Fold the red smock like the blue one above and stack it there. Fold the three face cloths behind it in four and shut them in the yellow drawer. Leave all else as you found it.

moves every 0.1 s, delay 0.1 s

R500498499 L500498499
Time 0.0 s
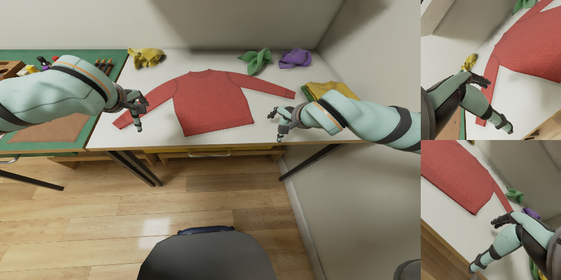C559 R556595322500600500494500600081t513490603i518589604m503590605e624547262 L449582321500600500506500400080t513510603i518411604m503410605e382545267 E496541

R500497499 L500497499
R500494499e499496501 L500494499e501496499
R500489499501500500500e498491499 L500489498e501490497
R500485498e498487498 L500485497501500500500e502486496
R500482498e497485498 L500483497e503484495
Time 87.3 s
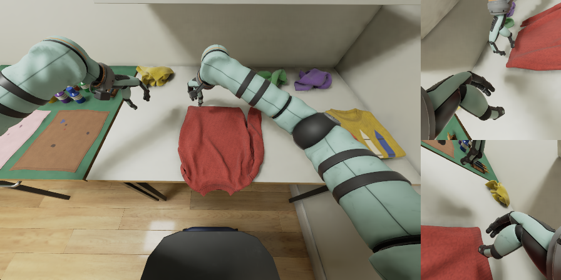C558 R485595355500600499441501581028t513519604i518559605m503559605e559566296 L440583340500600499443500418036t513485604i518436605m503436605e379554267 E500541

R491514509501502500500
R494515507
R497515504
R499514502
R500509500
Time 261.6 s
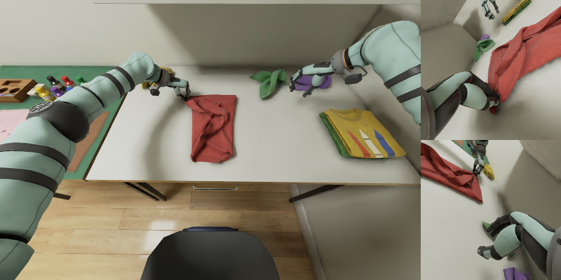C558 R578582353500600500428500570033t513516604i517562606m503562605e616556270 L472606371515599500410514459000t512464604i518459605m503462605e419557296 E500541

L505486497500500501500
L508485498500500504500t508463474
L512486497500500508500i497524484
L515487497500500510500t509465475
L516490498499500511500m503520487
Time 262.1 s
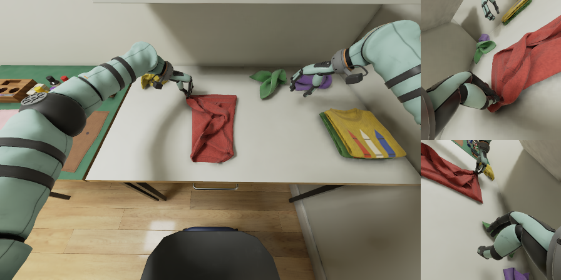C558 R578582352500600500428500570033t513516604i517562606m503562605e616556269 L476600371509600500409508459000t510460603i518463604m502457608e421552297 E500541

L517494498499500511500
L517498497500500510500t508471478i498517488
L517500496501500510500i498516488
L517502496501500509500
L516504497500500508500
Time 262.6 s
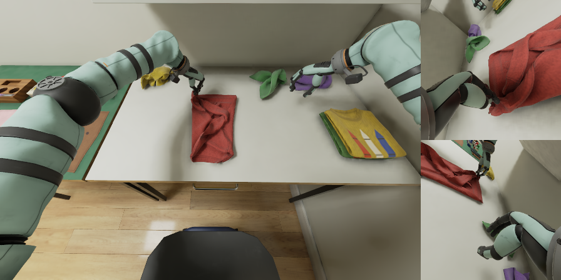C558 R578582352500600500428500570033t513516604i517562606m503562605e616556269 L485598371489599500409489459000t510455601i517469601m502457608e433546299 E500541

L515505497500500508500
L513504497500500507500i498515489
L510503496500500505500
L505501496
hold
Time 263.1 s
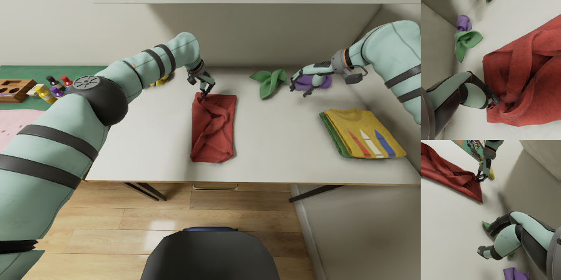C558 R578582352500600500428500570033t513516604i517562606m503562605e615556269 L493601370475597499412477459000t510455600i516469600m502457608e447546299 E500541

hold
hold
hold
hold
hold
L498498496
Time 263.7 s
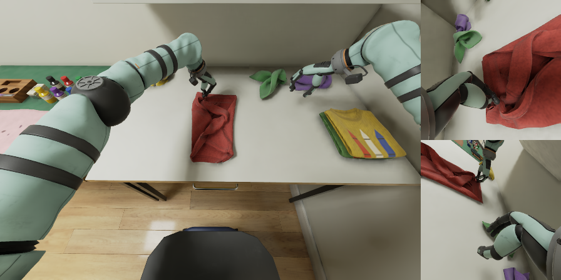C558 R578582352500600500428500570033t513516604i517562606m503562605e615556269 L493601370475597499412477459000t510455600i516469600m502457608e447546299 E500541

hold
hold
hold
hold
hold
Lt508477483m502513491
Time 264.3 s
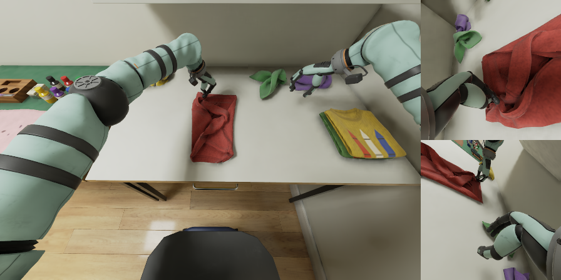C558 R578582352500600500428500570033t513516604i517562606m503562605e616556269 L493601370475597499412477459000t510451598i517469600m503463605e447546299 E500541

Lt507479485m501509494
hold
hold
Lt507479484
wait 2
L500499497
L501500497
L501501497
L501501497
